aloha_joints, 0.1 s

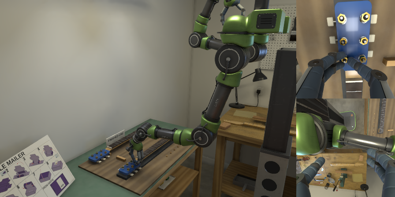R joints 14 93 114 9 104 -9, 222 -274 1747, -17 4 -98, 99 0 -17, 90, tips 0 -54 146, 12 53 147, -12 53 147. L joints 0 9 77 8 -47 168, 585 213 927, 0 0 -100, 99 -15 0, 3, tips 0 12 145, 12 -9 147, -12 -9 147. Torso joints 836. Base. Camera -156 1220 1672, 53 -81 -27, -84 -55 1
[0.007, 0.151, 1.352, 0.137, -0.813, 2.925, 0.03, 0.000, 0.012, 0.145, 0.012, -0.009, 0.147, -0.012, -0.009, 0.147, 0.246, 1.617, 1.990, 0.162, 1.814, -0.150, 0.71, 0.000, -0.054, 0.146, 0.012, 0.053, 0.147, -0.012, 0.053, 0.147, 0.836, 0.000, 0.000, 0.000]

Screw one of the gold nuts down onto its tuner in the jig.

[0.050, 0.166, 1.333, 0.388, -0.896, 2.511, 0.00, 0.000, 0.007, 0.143, 0.012, -0.003, 0.145, -0.012, -0.004, 0.145, 0.246, 1.617, 1.990, 0.161, 1.814, -0.150, 0.71, 0.000, -0.054, 0.146, 0.012, 0.053, 0.147, -0.012, 0.053, 0.147, 0.836, 0.000, 0.000, 0.000]
